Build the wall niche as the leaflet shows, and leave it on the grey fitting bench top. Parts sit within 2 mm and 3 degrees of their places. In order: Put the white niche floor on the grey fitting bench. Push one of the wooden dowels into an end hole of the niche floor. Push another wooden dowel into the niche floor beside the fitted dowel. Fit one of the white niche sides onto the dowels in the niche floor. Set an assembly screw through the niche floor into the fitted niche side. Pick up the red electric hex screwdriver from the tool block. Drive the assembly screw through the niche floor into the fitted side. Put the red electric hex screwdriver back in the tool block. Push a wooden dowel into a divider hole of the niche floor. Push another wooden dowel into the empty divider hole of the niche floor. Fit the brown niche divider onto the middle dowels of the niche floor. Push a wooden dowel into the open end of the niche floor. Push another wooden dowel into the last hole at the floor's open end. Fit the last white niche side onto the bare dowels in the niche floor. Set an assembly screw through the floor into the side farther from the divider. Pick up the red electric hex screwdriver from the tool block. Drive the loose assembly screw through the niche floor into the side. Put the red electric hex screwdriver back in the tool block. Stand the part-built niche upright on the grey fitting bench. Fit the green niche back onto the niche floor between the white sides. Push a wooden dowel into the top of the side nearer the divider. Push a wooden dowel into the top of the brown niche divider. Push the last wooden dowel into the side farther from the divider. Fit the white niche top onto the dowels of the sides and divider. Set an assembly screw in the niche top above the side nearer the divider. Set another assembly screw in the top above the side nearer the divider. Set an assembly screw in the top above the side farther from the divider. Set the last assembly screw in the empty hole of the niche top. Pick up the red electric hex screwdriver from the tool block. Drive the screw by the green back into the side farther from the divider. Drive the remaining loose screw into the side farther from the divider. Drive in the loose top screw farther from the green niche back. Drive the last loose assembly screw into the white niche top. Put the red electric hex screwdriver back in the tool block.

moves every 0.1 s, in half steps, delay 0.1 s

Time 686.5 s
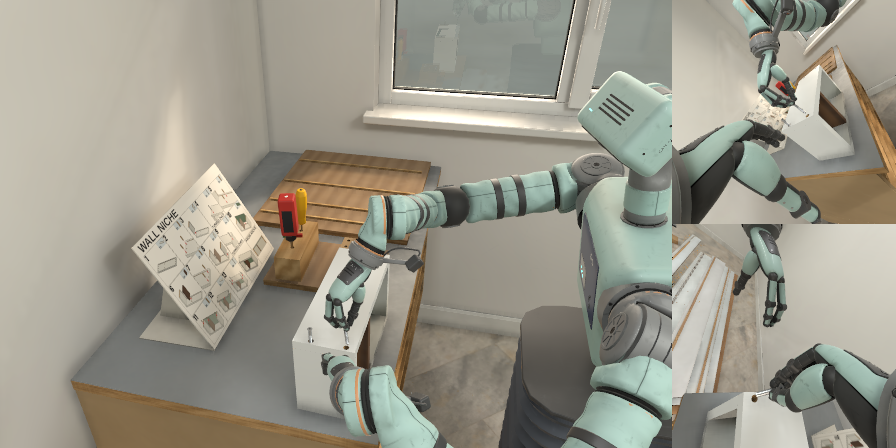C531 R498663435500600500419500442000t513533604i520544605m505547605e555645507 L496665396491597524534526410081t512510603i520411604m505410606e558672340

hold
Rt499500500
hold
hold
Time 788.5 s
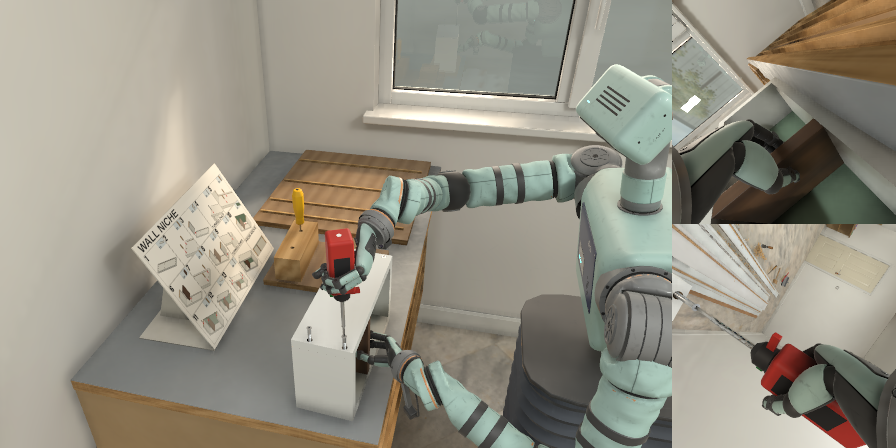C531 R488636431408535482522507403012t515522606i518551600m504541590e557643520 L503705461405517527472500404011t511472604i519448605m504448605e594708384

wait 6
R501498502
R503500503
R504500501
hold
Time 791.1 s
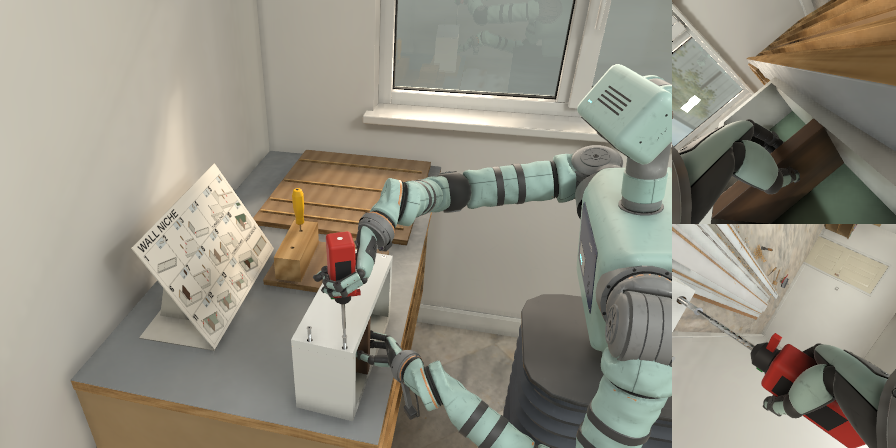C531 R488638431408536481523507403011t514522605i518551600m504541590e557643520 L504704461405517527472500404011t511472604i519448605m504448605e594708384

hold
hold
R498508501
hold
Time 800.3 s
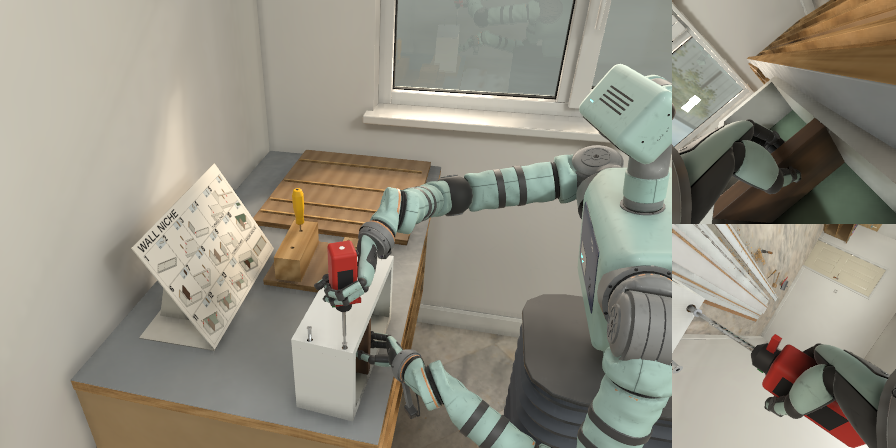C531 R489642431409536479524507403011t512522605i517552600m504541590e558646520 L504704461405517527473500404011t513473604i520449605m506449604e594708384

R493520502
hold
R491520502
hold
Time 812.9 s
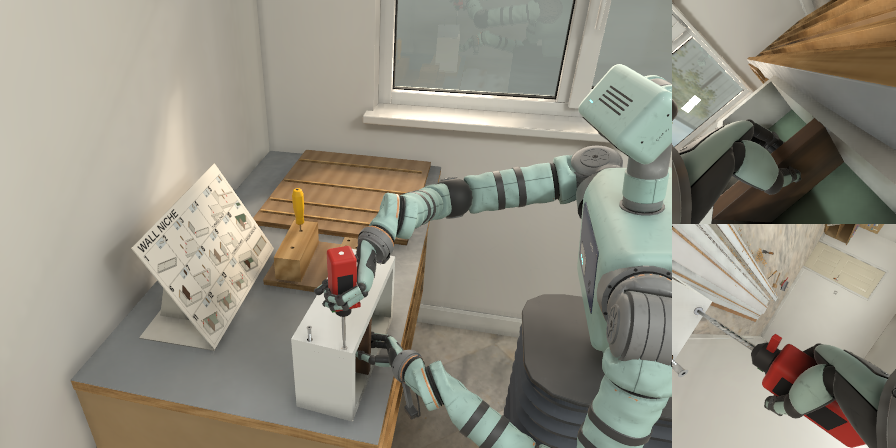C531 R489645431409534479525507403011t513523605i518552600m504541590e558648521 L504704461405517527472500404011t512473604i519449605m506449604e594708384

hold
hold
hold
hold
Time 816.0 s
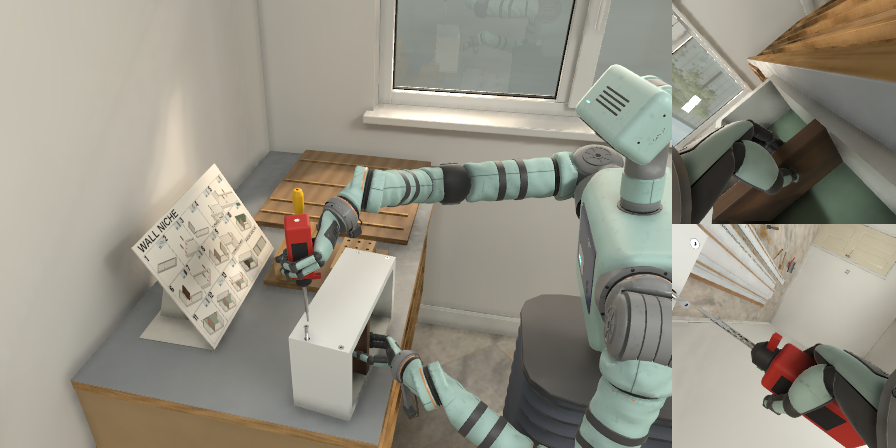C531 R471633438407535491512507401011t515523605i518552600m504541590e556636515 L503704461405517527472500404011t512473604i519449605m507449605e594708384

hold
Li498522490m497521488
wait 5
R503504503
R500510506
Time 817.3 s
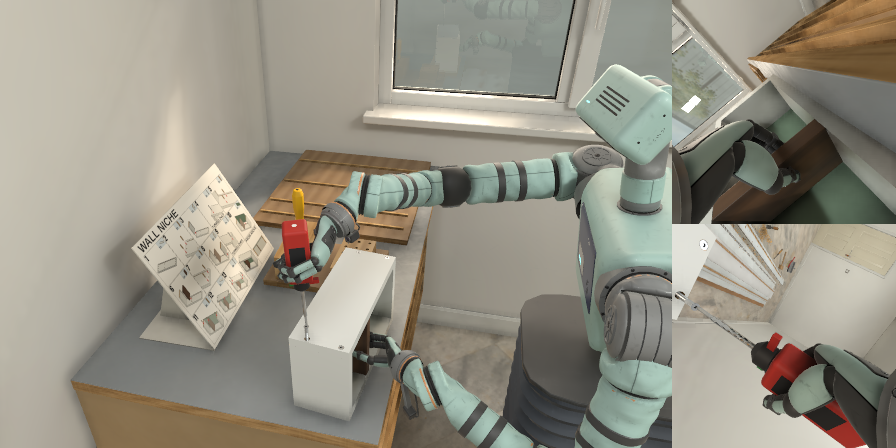C531 R470636439407535491512506401011t515523605i518552600m504541590e556637515 L503704461405517527472500404011t512473604i518449605m506449605e594708384

hold
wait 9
R505496503
hold
hold
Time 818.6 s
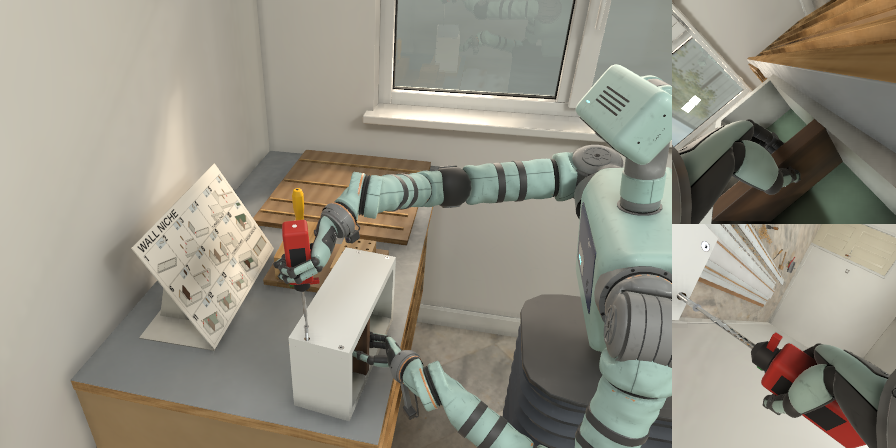C531 R470636439407535491512506401011t515523605i518552600m504541590e556638515 L503704461405517527472500404011t512473604i518449605m506449605e594708384

hold
R502496501
R500498500
R502500501
hold
R504498501
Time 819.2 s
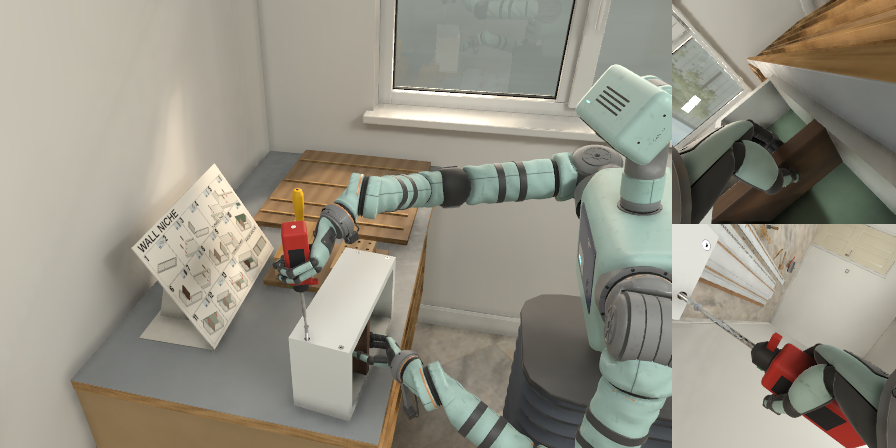C531 R470637439407535491512506401011t515523605i518552600m504541590e556638515 L503704461405517527472500404011t512473604i518449605m506449605e594708384

R504500501
hold
hold
R501502502
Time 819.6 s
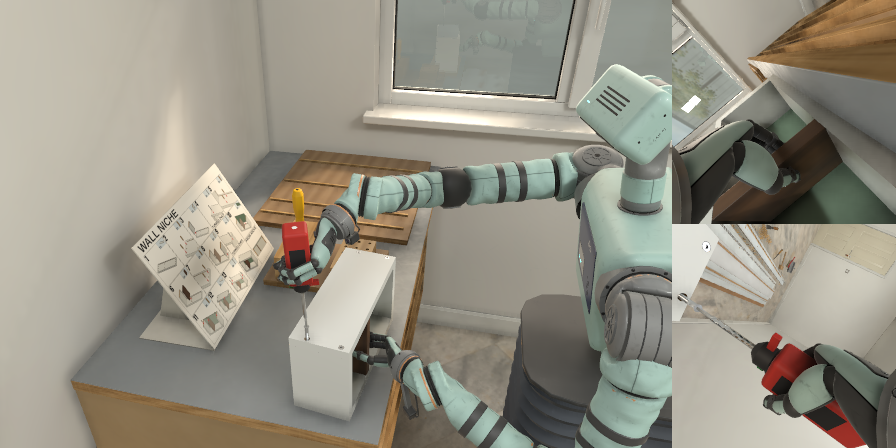C531 R470637439407535491512506401011t515523605i518552600m504541590e556638515 L503704461405517527472500404011t512473604i518449605m506449605e594708384

hold
R502504501
R502506501
hold
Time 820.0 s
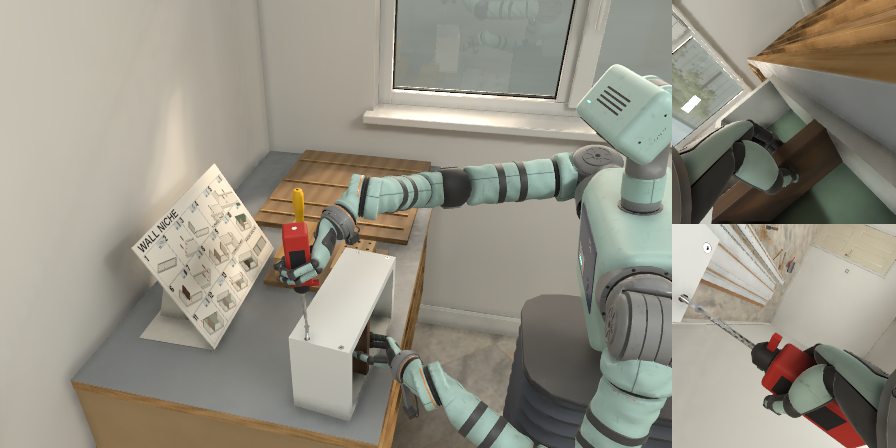C531 R470637439407536491512506401011t514523605i518552600m504541590e556638515 L503704461405517527472500404011t512473604i518449605m506449605e594708384

R501504502
R501506504
hold
R501508502 Lt511457469i499521490m498522487
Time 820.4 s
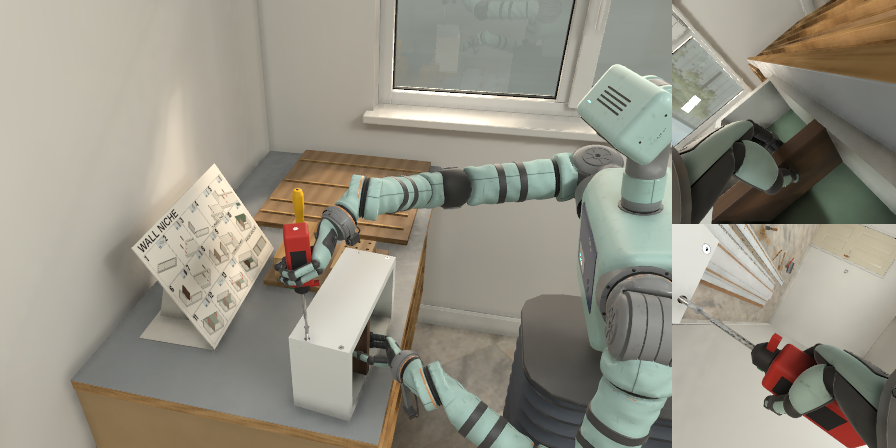C531 R471637439407536490513506401011t514523605i518552600m504541590e556638515 L503704461405517527472500404011t512473604i518449605m506449605e594708384

R501508502
hold
R499508504
hold
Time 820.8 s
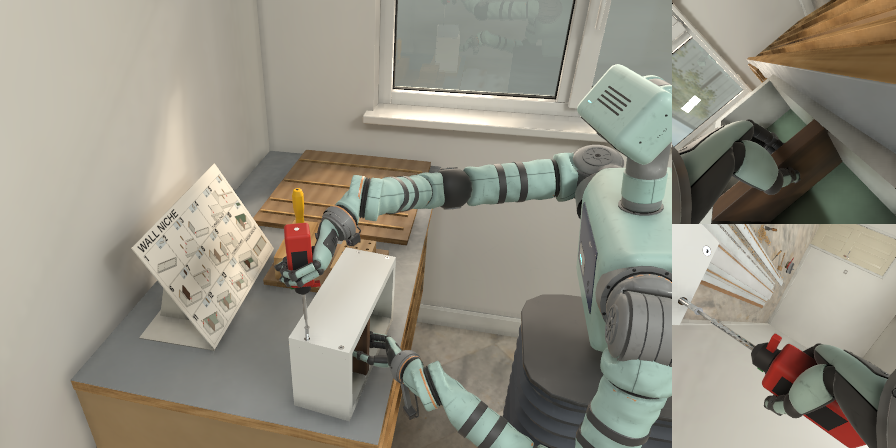C531 R471638439407536490513506401011t513523605i517552600m504541590e556639515 L503705461405517527472500404011t511473604i517449605m505449605e594708384

hold
hold
R501508504
hold
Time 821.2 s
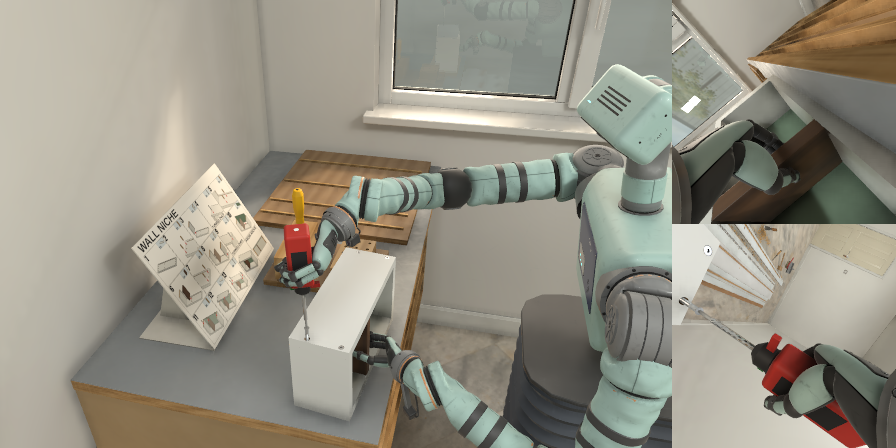C531 R471638439407536490513506401011t513523605i517552600m504541590e556639515 L503705461405517527472500404011t511473604i517449605m505449605e594708384

hold
R499508502
hold
hold
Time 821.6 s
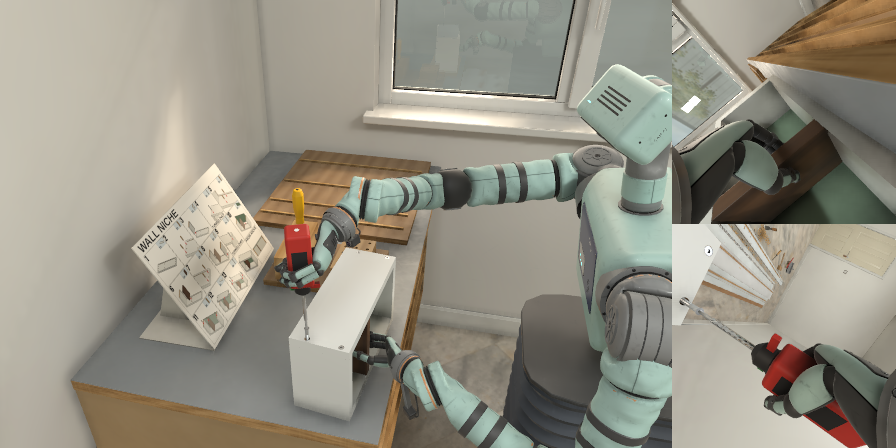C531 R471638439407536490513505401011t513523605i517552600m504541590e557639516 L503705461405517527472500404011t511473604i517449605m505449605e594708384

hold
hold
R499506504
R499506504504502501500
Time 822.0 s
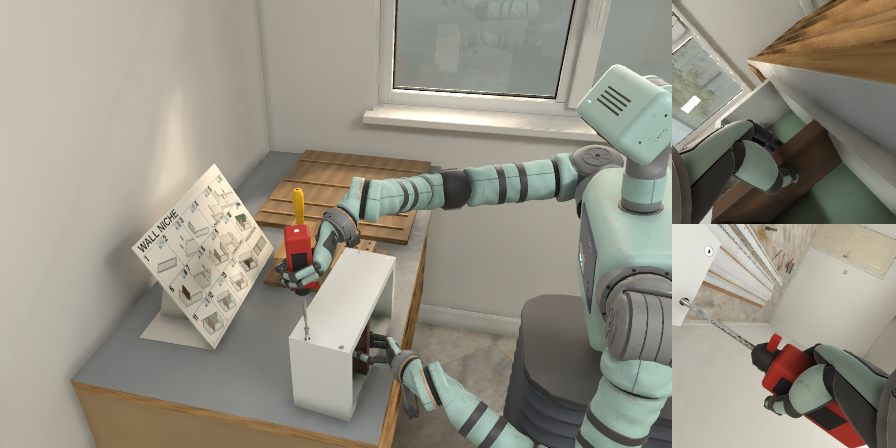C531 R471638439407536490513505401011t513523605i517552600m504541590e557639515 L503705461405517527472500404011t511473604i517449605m505449605e594708384

hold
R499508504
hold
hold
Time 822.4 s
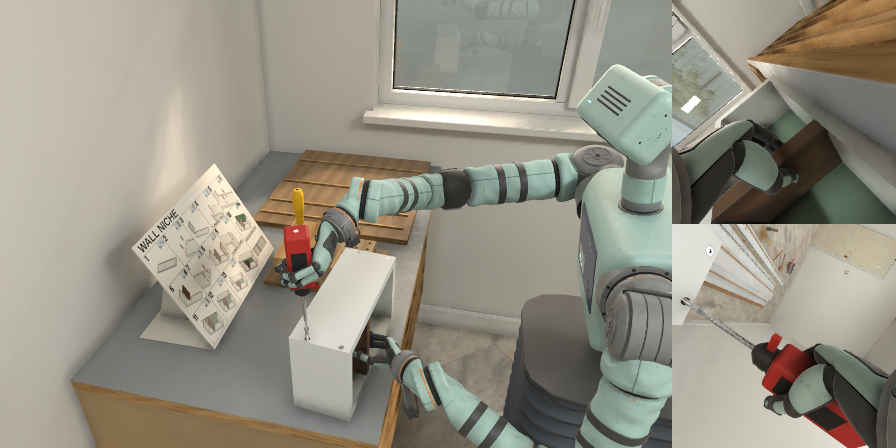C531 R471639439407536490513506401011t514523605i517552600m504541590e557639515 L503705461405517527472500404011t511473604i517449605m505449605e594708384

hold
R499508504
hold
hold
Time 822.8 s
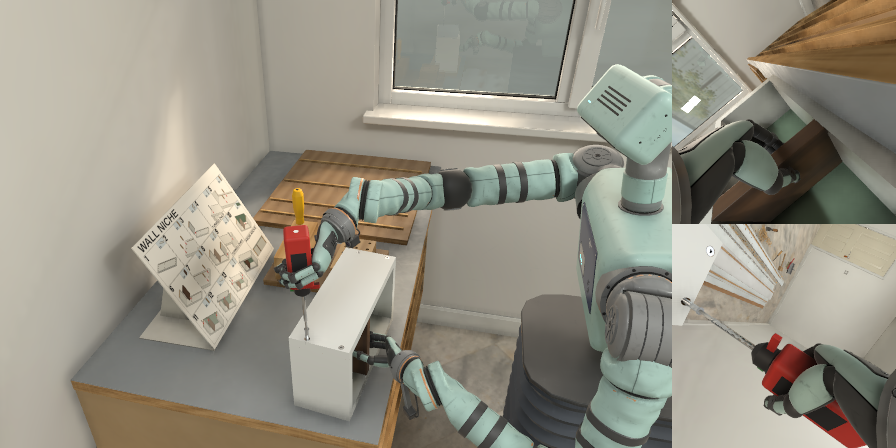C531 R471639439407536490513506401011t514523605i517552600m504541590e557639515 L503705461405517527472500404011t511473604i517449605m505449605e594708384

R499508504
hold
R499510504
hold
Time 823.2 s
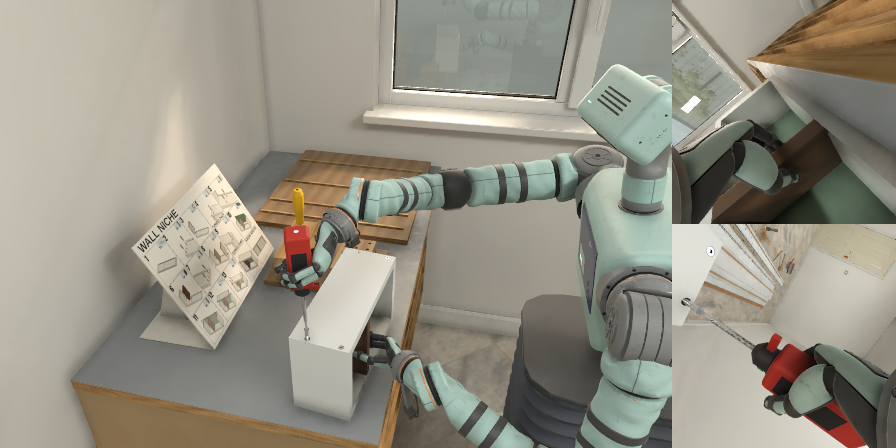C531 R471639439407536490513506401011t514523605i517552600m504541590e557639515 L503705461405517527472500404011t511473604i517449605m505449605e594708384

hold
hold
R498510506
hold
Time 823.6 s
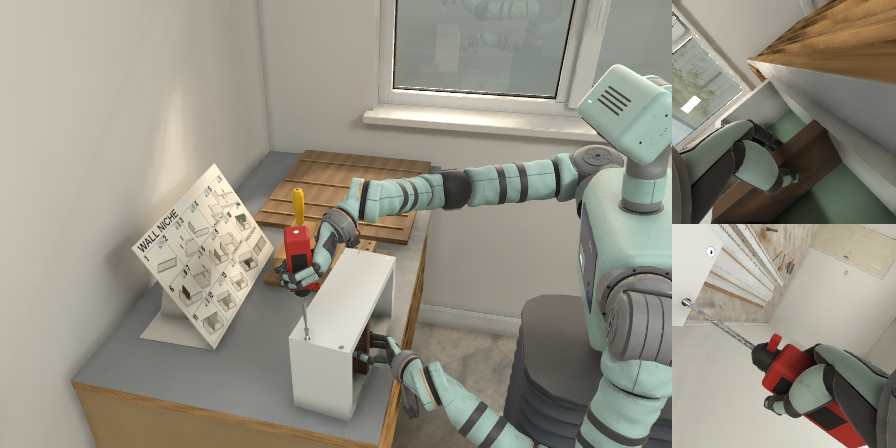C531 R471639439407536490513506401011t513523605i517552600m504541590e557639515 L503705461405517527472500404011t511473604i517449605m505449605e594708384

R499510504
R499510504
Lt510457470
R498512506
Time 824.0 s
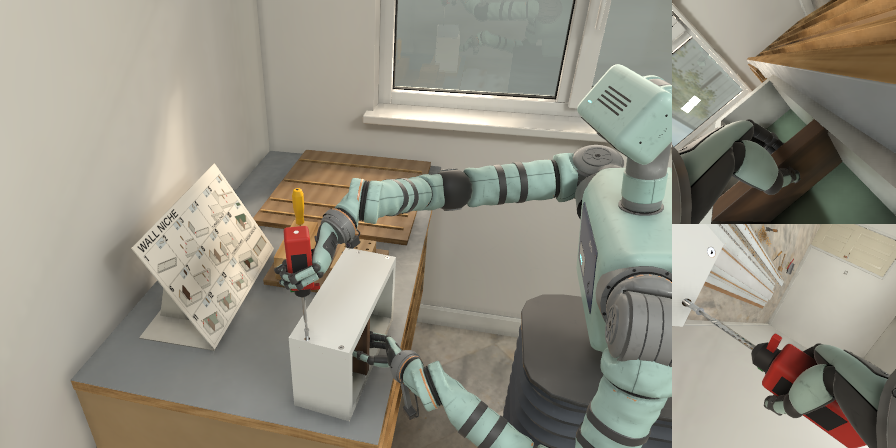C531 R471639439407536490513506401011t513523605i517552600m504541590e557640515 L503705461405517527472500404011t511473604i517449605m505449605e594708384

hold
hold
hold
hold
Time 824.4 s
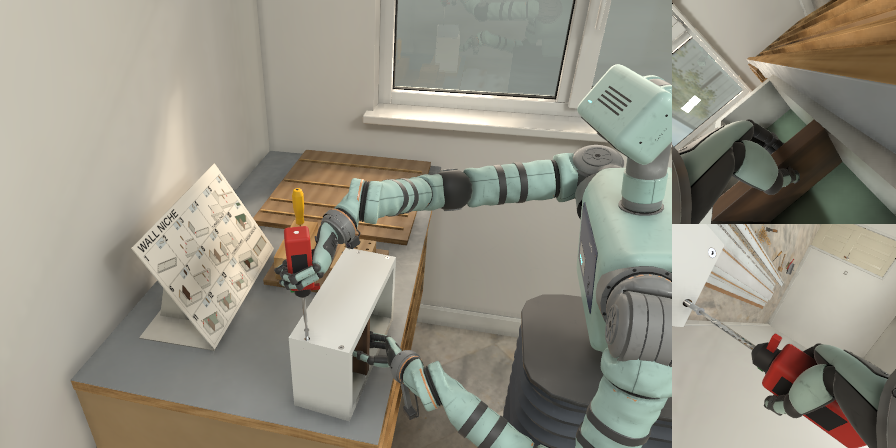C531 R471639439407536489513506401011t513523605i517552600m504541590e557640515 L503705461405517527472500404011t511473604i517449605m505449605e594708384

R499512504
hold
hold
hold
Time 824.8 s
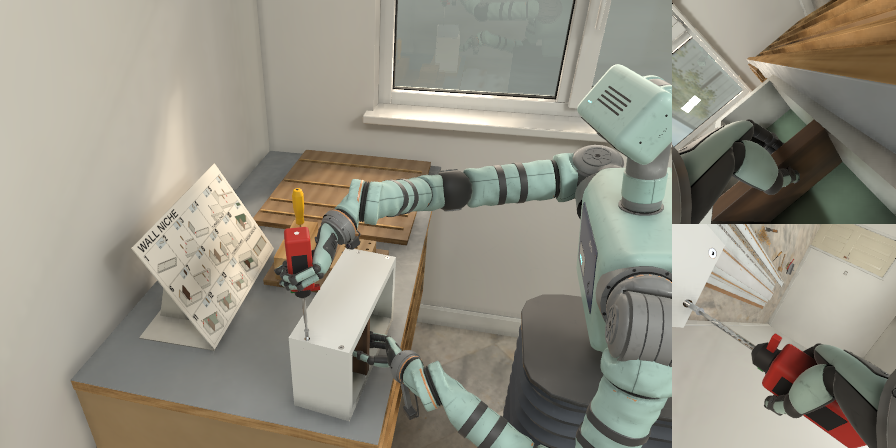C531 R471640439407536489514506401011t513523605i517552600m504541590e557640515 L503705461405517527472500404011t511473604i517449605m505449605e594708384

R498512506
hold
hold
hold
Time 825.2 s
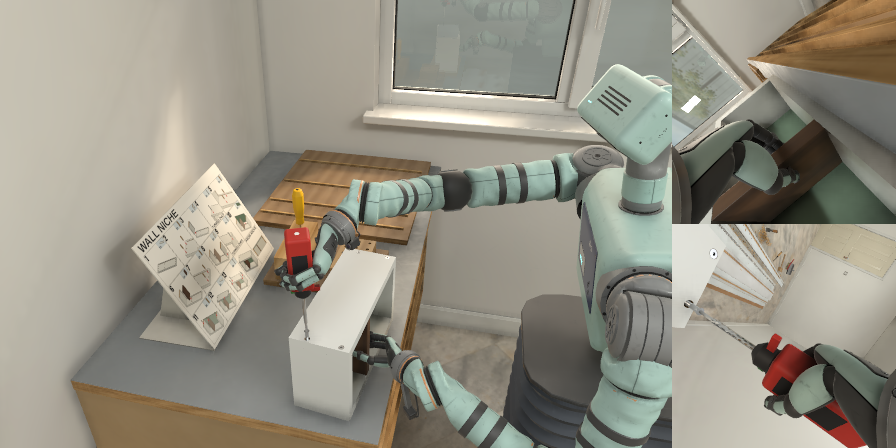C531 R471640439407536489514506401011t513523605i517552600m504541590e557640516 L503705461405517527472500404011t511473604i517449605m505449605e594708384

hold
R498510506
R498510506
hold
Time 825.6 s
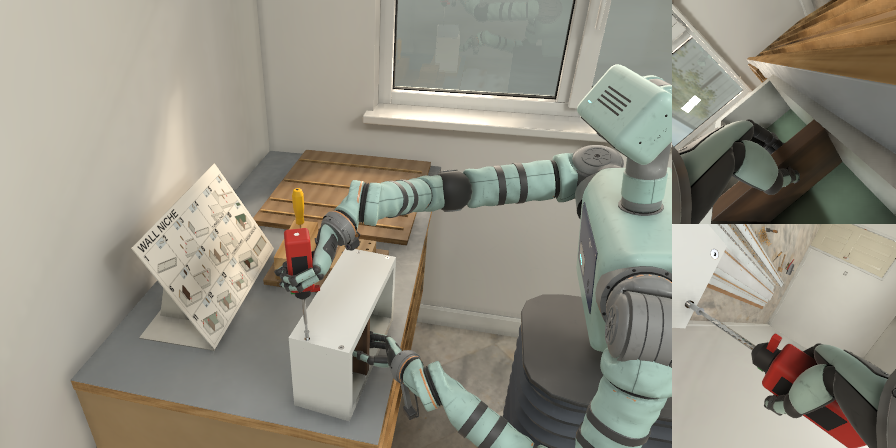C531 R471640439407536489514506401011t513523605i517552600m504541590e557640516 L503705461405517527472500404011t511473604i517449605m505449605e594708384

R497510503
hold
R498510506
hold
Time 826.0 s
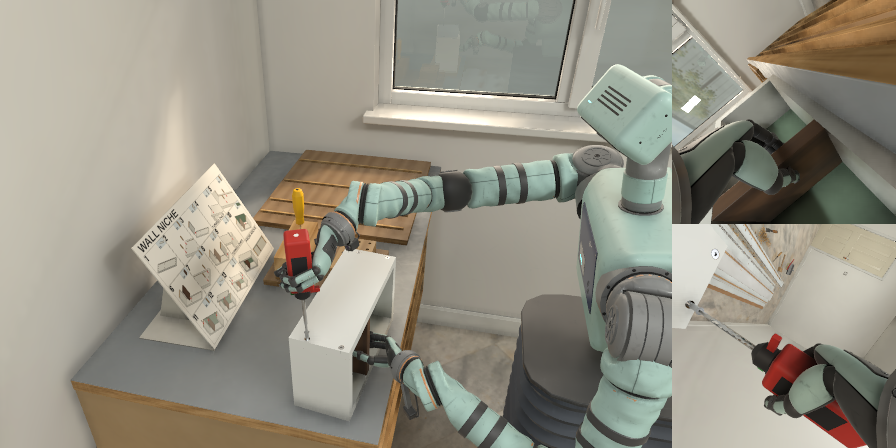C531 R471641439407536489514506401011t513523605i517552600m504541590e557640515 L503705461405517527472500404011t511473604i517449605m505449605e594708384

hold
hold
hold
R499510504503504503500
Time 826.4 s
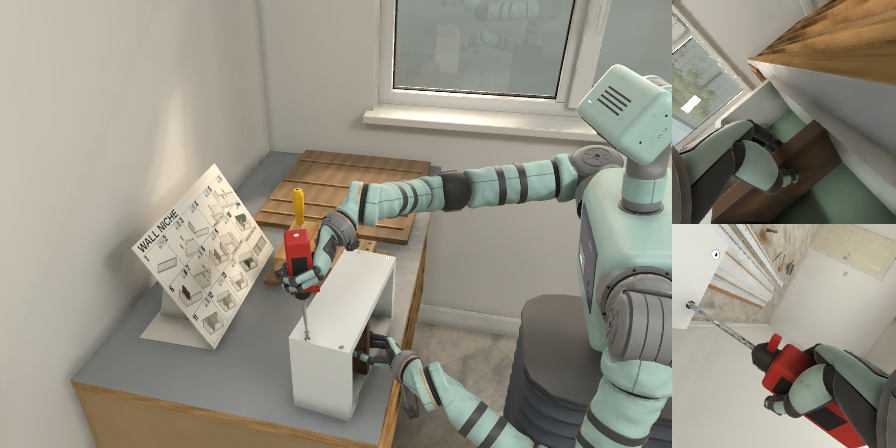C531 R471641439407536489514506401011t513523605i517552600m504541590e557641516 L503705461405517527472500404011t511473604i517449605m505449605e594708384

R499508504
hold
hold
hold
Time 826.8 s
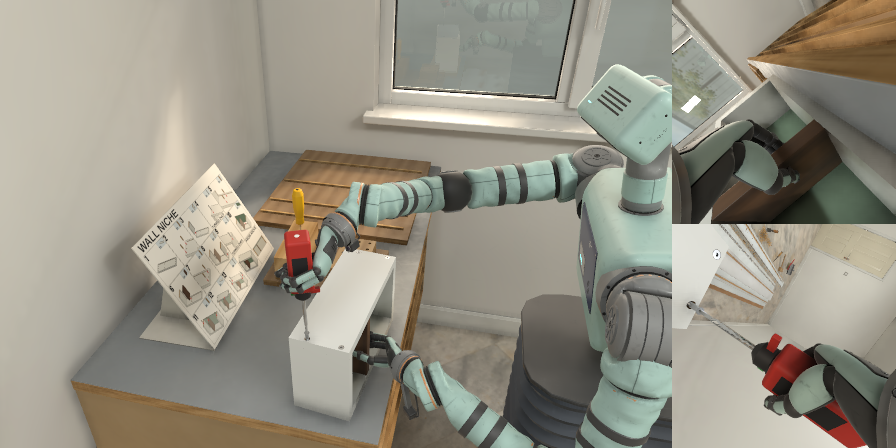C531 R471641439407535489514506401011t513523605i517552600m504541590e557641516 L503705461405517527472500404011t511473604i517449605m505449605e594708384

R499504504
R499504504
hold
hold
